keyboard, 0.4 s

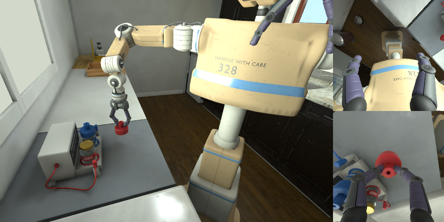R -208 487 717, 0 100 0, 98 0 -20, 17, tips 0 -17 145, 0 17 146. L 283 30 400, 0 100 0, -89 0 45, 126, tips 0 75 146, 0 -74 147. Base. Camera 609, 3 48 87, 100 -6 0

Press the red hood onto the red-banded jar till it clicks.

R> a48 r39 s72 e2 x15 L> a1 s1
